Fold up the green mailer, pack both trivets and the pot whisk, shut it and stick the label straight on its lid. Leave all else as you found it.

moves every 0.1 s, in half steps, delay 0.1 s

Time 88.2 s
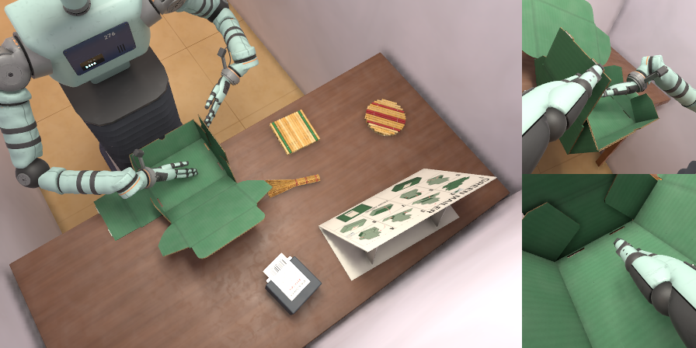C568 R438811381499561580593531478025t546587563i523621581m511628586e344785359 L461782423406529482478489597025t547412562i522379581m504371586e469785519

R490486502 L522530575491486510500m500499497
R485462499505502513500 L505534580492488507500m500499498e419488546
R474446495509512507500m477483509 L481532563495496504500
R467434491516522496500m487487506e450496498 L460528541499508498500m499499498
R454424488523540481500m509509495e415516529 L435526521503520490500
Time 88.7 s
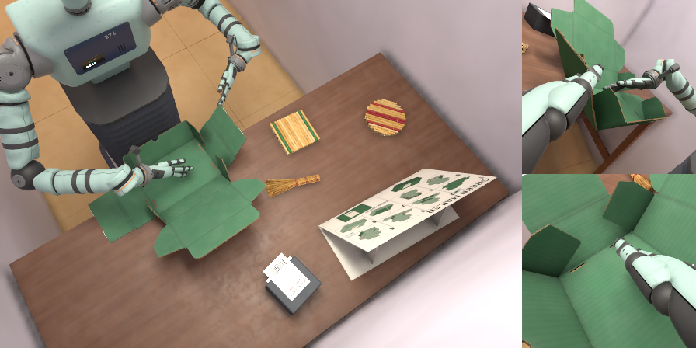C568 R436803381501559581591533475017t546587563i523621581m485613597e341782356 L465790441406519470468494595024t547412562i522379581m504373588e451782531

R448424481528554468500m515516489e391528561 L417526508506526487500
R457438465528556466500m515515490e407532575 L407522497506526489500
R474458444525550469500m509509493e442530572 L402522486504522494500
R495482420522542472500m505504496e478528555 L402520467501512504500
R512502403519538478500e506524538 L401514448499502513500
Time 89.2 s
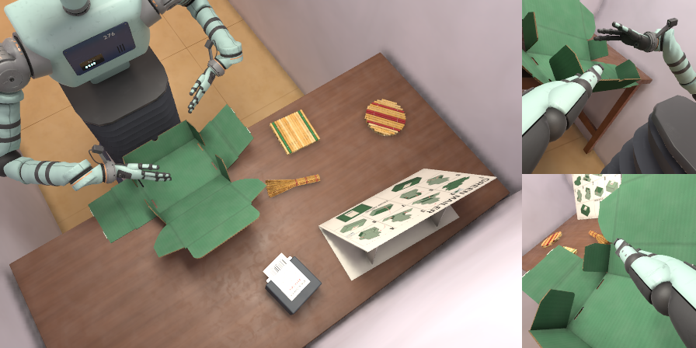C568 R427785372550534580579520442024t547587562i523621581m501627587e319788370 L443798443404527490488492599023t547412562i522379581m503373589e444782531

R518508397517534478500e525524527 L398512441498496518500
R517508399514532480500m501499500e534522521 L397512439498496518500
R512506420511528485500m501499500 L405510438498496518500e453518462
R510502447508520488500m500503496 L419508439496498519500e494518468
R507498474 L447512435494504517500e531532454
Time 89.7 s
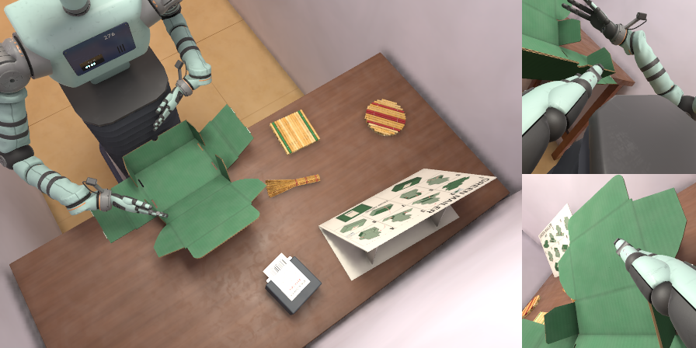C568 R431786346576511564562516423023t546587562i523621581m504625591e324794377 L415801427401511489488492599023t547412562i522379581m503373589e427789521

L475514428489510515500e548542435
R500498500500502500500 L488510436490510512500e545536433
L492506452493506509500e536524450
L495502476495502504500e522512474
Rm500499500 L498500494
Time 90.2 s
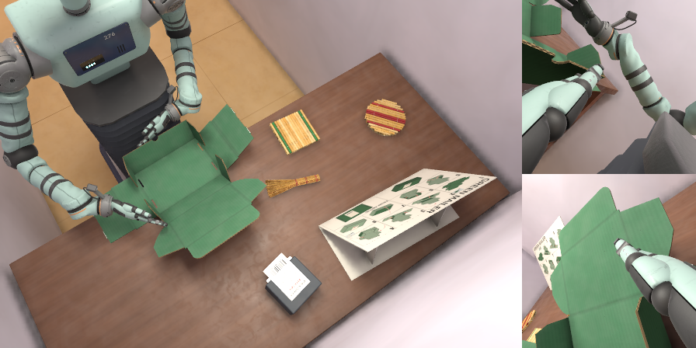C568 R432786342579507561559516421024t546587562i523621581m503626589e326794378 L407804410400497496496498600023t547412562i522379581m503373589e437798506

Rm500503497
L501498502
R501498502
Rm500500499
Rm500500499 L501498504
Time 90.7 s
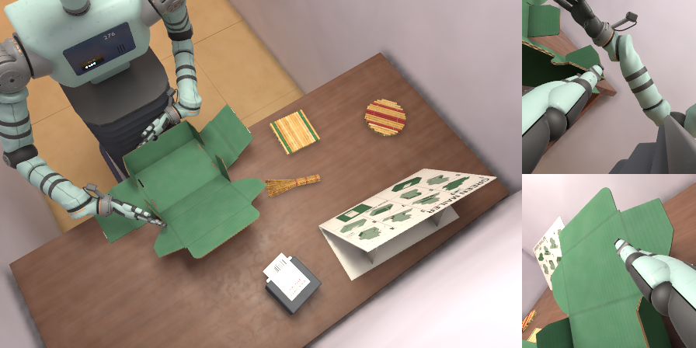C568 R432786342579507561559516421024t546587562i523621581m503628587e326794378 L407804409400497496496499600023t547412562i522379581m503373589e438798505

R501496504m500500499
Rm500503496
Rm500503496
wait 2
Rt503498501i500498502
Rt516484510i498492509m500498501
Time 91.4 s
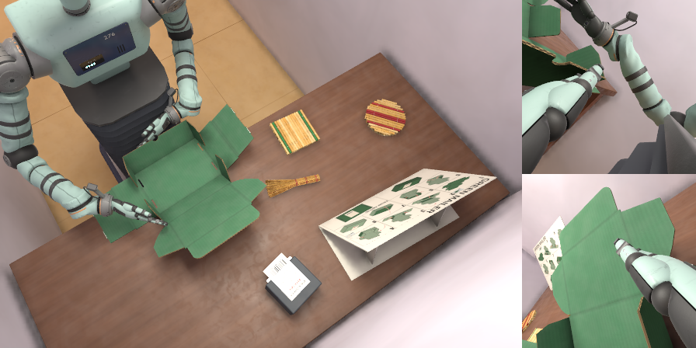C568 R433786342579507561559516421024t546587562i523621581m503626589e326794378 L407804409400497496496499600023t547412562i522379581m503373589e438798505

Rt518460525i497484515m500485510
Rt500436537i496477517m500472514
Rt464424533i497478514m500470511
Rt454439518i498484508m500482505
Rm500490501
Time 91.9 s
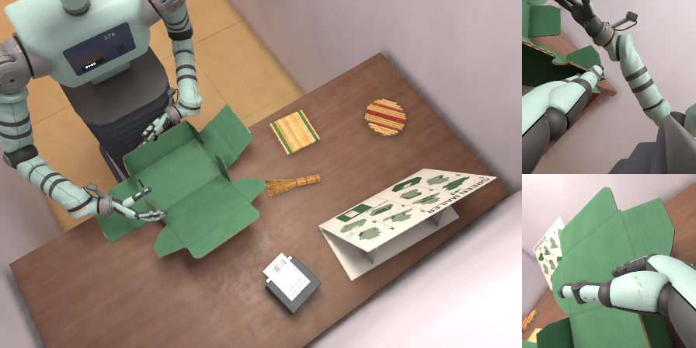C568 R433786342579507561559516421067t543515604i518594602m504596605e326794378 L407804409400497496496499600023t547412562i522379581m503373589e438798505

Rt483483497m500496500
Rt490493498
hold
hold
hold
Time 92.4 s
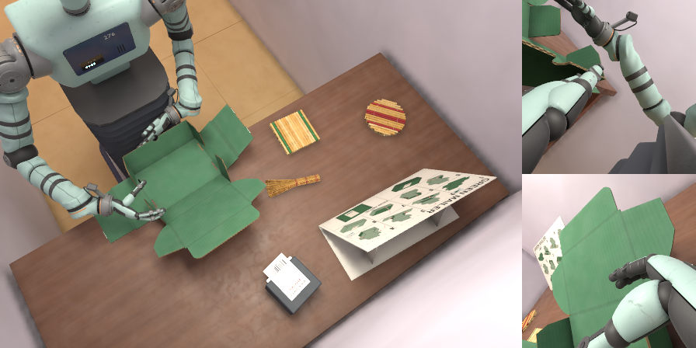C568 R433786342579507561559516421081t514490603i518589604m504590605e326794378 L407804409400497496496499600023t547412562i522379581m503373589e438798505

R500506494501498502500t499503501i500494501m500496500 L486502492500498500500e502502495
R498514488503496501500t500504501m500494500 L474504482e504504488
R494518496t500505501m500494500 L481496479500498500500e505506485
R489520511m500499500 L495490482500498500500e505504485
R488516518503500503500t500506501i500496500m500499500 L501492491e503502492
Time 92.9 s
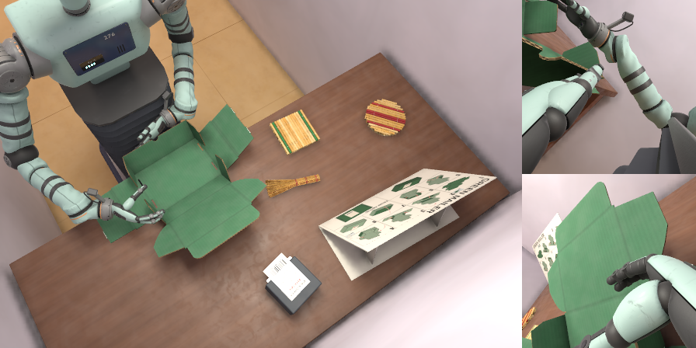C568 R432790341578507562560517422077t513494604i518583605m504584605e327794377 L404805405400496495495499600023t547412562i522380581m503373589e438799503

R486506520507500506500t500501500i500499500m500499500
R485504523503500503500i500501500 L500496500
R485502523497498497500m498498500 L502496499
R485502523494496496500m498497501 L502496499
R486502525497496497500m496497501 L503496497
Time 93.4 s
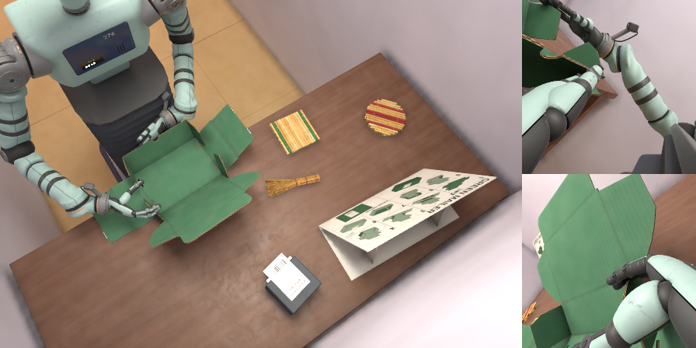C568 R428792346578507562561517422075t513496605i518582605m507584605e323795382 L404804404400496495495499600023t547412562i522380582m503373589e439799502

R486504525499498498500m495497501 L505494496
R486504525500498500500 L505492496
R485506523503496501500m494499500 L504492494i501499499
R485506523 L506492493
R487508522506496504500 L507492491
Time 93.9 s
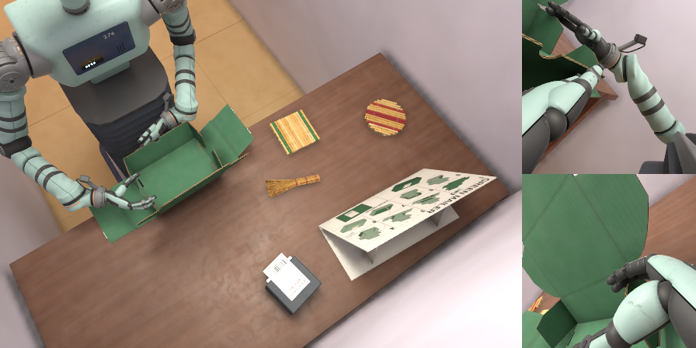C568 R424792352576507564563514423073t513496605i518583605m506580606e319796387 L405803402400496495495499600023t547412562i522380581m503373589e440800500

R488510520508496505500m494502500 L507492491
R490510519508498505500m494503499 L509492490
R489512517508498505500m494504499 L509492490
R494516511494496496500m493506499 L506494493
R497520508479496484500 L503496497
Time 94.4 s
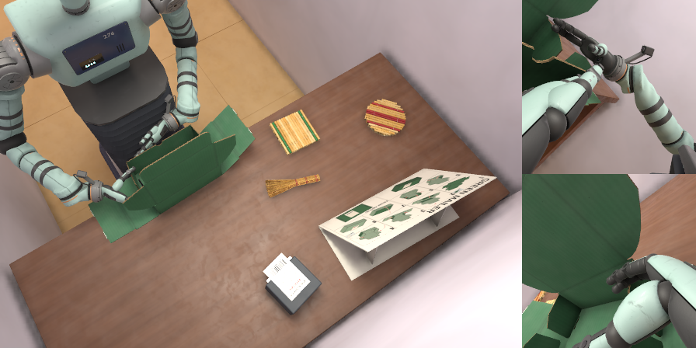C568 R421794357575507566564517425073t513496605i518583605m505580605e314795389 L407801400400496495495499600023t547412562i521380582m503373589e442801498

R500522506472502478500m492504499 Li502499499
R506522504470506477500 L498496501
R513516499476508483500m492502499 L493498509i502499498
R518510497486508491500t494499500m493502500 L488498520i500500499
R514508497494504496500t492497499 L485498523i499501501
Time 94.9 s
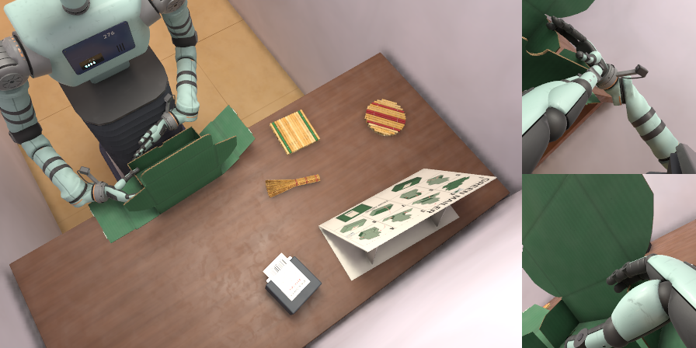C568 R422797358579509561561484423072t521498605i518583605m503583605e322800400 L406801401400496494494499600024t547412562i524379581m503373589e442800499

Rt491496499 L486498518
Rt490496498 L491498510
Rt488496498
Rt487495498
Rt486494498m495501499
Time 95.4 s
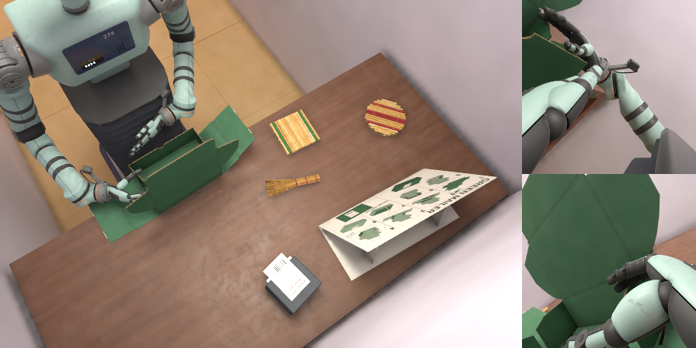C568 R423797358580509560560482422072t519499605i518583605m503584605e324801402 L403801405400497494494499600023t547412562i523380582m503373589e440799503

Rt485494497
Rt484494497m495500499
Rt483494497
Rt483492497m496501500 L500498496
Rt483492496
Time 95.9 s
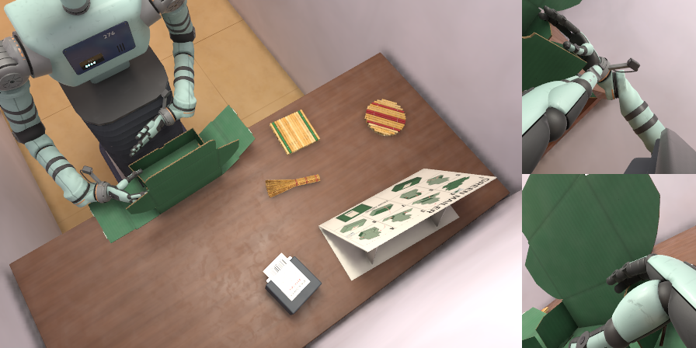C568 R423797358580509560561482422071t517499605i518583605m502583605e324801401 L404801405400496494494499600023t547412562i523380582m503373589e440799503

Rt482492496
Rt481492495
Rt481492495m497501500
Rt480492495 L508498510501498497500
L525498527503496490500e507488534
Rt480491494 L545498549506494483500e517478556
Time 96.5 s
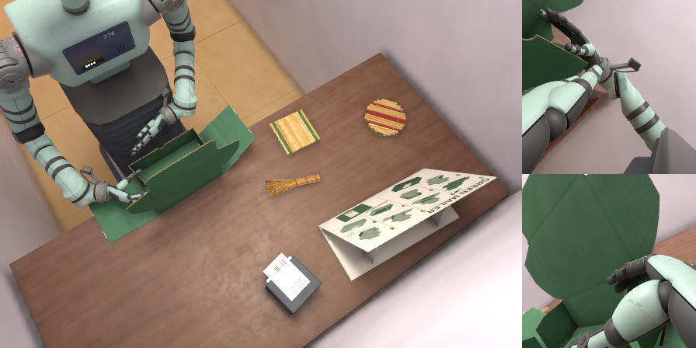C568 R423796358579509560561483422073t516497605i518583605m503583605e324801401 L405801406400498493493499600023t547412562i523380582m503373589e440799503

Rt479492494 L561498569508492476500e526464578
Rt479492494m497500500 L572498582508490471500e530452589
Rt479492494e509504513 L577498584508490471500e528440590
Rt478492493 L578498581508488477500e515436584
Rm498500500 L579500577506484489500e499434575
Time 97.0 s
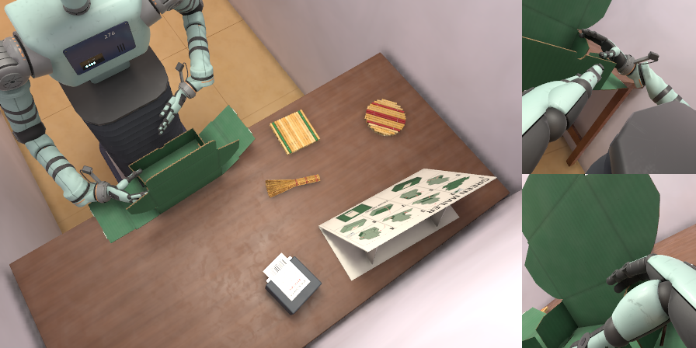C568 R424796358580509560561484422073t514497605i518583605m503583605e324801401 L424802426404523485483494598023t547412562i522380582m503373589e446788524

Rt479491493 L579500570502480499500e488440563
Rt482491494 L582500567500476506500e483446550
Rt482491494 L584500562502476510500e483454541
Rt484491494 L585500559500476511500e486464529
Rt485491494 L585506542492472507500e478488510
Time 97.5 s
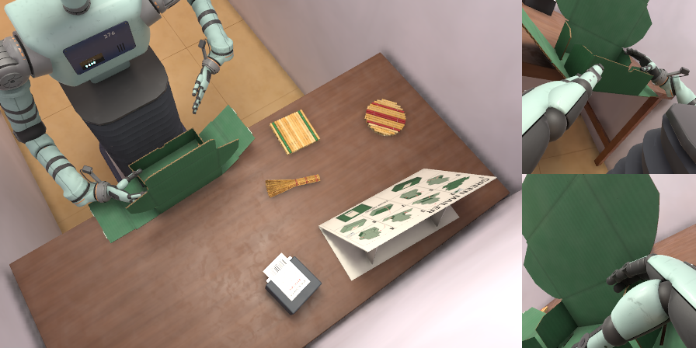C568 R424796358580509560561484422074t514496605i518583605m504583605e325801402 L444802444408523468465491593023t547412562i522380582m503373589e444772541

Rt486491494 L583516515479466506500
Rt484491494 L581524493470462505500
Rt485491494 L580526480467460504500
Rt490490495 L571522479471464503500
Rt488491495m496501499 L555516481478472500500e478546448
